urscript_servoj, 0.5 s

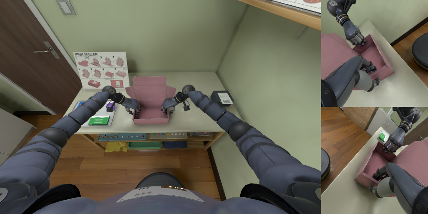R joints 47 22 -55 72 79 -68 -58, 551 -52 838, 0 0 -100, 2 100 0, 13, tips 15 33 124, 21 60 126, 5 61 126, -12 62 121, -27 61 110. L joints 45 36 -51 74 88 -71 -67, 546 180 838, 0 0 -100, -5 100 0, 13, tips 15 -33 124, 21 -60 125, 4 -61 125, -13 -62 122, -28 -60 110. Torso joints 746. Base. Head 0 52. Camera 125 0 1450, 62 0 -79, 0 -100 0
servoj([0.8264, 0.3832, -0.9572, 1.2532, 1.3797, -1.1954, -1.0057]) # right
rq_move(221) # right
set_thumb([0.015, 0.033, 0.124]) # right
set_index([0.021, 0.060, 0.126]) # right
set_middle([0.005, 0.061, 0.126]) # right
set_ring([-0.012, 0.062, 0.121]) # right
set_little([-0.027, 0.061, 0.110]) # right
servoj([0.7788, 0.6346, -0.8952, 1.3003, 1.5372, -1.2312, -1.1764]) # left
rq_move(221) # left
set_thumb([0.015, -0.033, 0.124]) # left
set_index([0.021, -0.060, 0.125]) # left
set_middle([0.004, -0.061, 0.125]) # left
set_ring([-0.013, -0.062, 0.122]) # left
set_little([-0.028, -0.060, 0.110]) # left
set_torso([0.746])
set_base([0.000, 0.000, 0.0000])
set_head([-0.0014, 0.9071])

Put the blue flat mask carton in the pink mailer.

servoj([0.8258, 0.3835, -0.9571, 1.2551, 1.3793, -1.1939, -1.0040]) # right
rq_move(174) # right
set_thumb([0.016, 0.024, 0.124]) # right
set_index([0.021, 0.069, 0.125]) # right
set_middle([0.005, 0.070, 0.125]) # right
set_ring([-0.012, 0.070, 0.121]) # right
set_little([-0.028, 0.073, 0.110]) # right
servoj([0.7759, 0.6373, -0.8943, 1.3072, 1.5349, -1.2260, -1.1663]) # left
rq_move(175) # left
set_thumb([0.015, -0.025, 0.125]) # left
set_index([0.021, -0.070, 0.125]) # left
set_middle([0.004, -0.070, 0.125]) # left
set_ring([-0.013, -0.069, 0.122]) # left
set_little([-0.028, -0.072, 0.109]) # left
set_base([0.000, 0.000, -0.0002])
set_head([-0.0028, 0.9066])
